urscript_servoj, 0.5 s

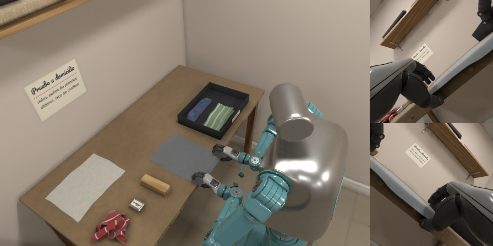R joints 44 34 -100 112 -56 -90 105, 454 -110 801, 76 0 -64, 64 0 76, 46, tips 15 17 124, 21 77 125, 4 80 125. L joints 36 33 -89 111 -61 -84 100, 454 98 801, 77 0 -64, -64 0 -77, 44, tips 15 -17 125, 21 -76 125, 4 -77 125. Torso joints 266. Base. Camera -9 818 2006, 43 -60 -68, -84 -54 -6
servoj([0.7759, 0.5986, -1.7442, 1.9505, -0.9841, -1.5693, 1.8358]) # right
rq_move(133) # right
set_thumb([0.015, 0.017, 0.124]) # right
set_index([0.021, 0.077, 0.125]) # right
set_middle([0.004, 0.080, 0.125]) # right
servoj([0.6201, 0.5702, -1.5612, 1.9320, -1.0643, -1.4615, 1.7467]) # left
rq_move(138) # left
set_thumb([0.015, -0.017, 0.125]) # left
set_index([0.021, -0.076, 0.125]) # left
set_middle([0.004, -0.077, 0.125]) # left
set_torso([0.266])
set_base([0.000, 0.000, 0.0000])

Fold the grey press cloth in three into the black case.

servoj([0.7713, 0.6069, -1.7454, 1.9785, -0.9908, -1.5814, 1.8192]) # right
rq_move(168) # right
set_thumb([0.015, 0.023, 0.124]) # right
set_index([0.021, 0.071, 0.125]) # right
set_middle([0.004, 0.073, 0.125]) # right
servoj([0.6119, 0.5783, -1.5632, 1.9571, -1.0720, -1.4733, 1.7337]) # left
rq_move(172) # left
set_thumb([0.016, -0.024, 0.125]) # left
set_index([0.021, -0.069, 0.125]) # left
set_middle([0.004, -0.070, 0.125]) # left
set_base([0.000, 0.000, -0.0001])
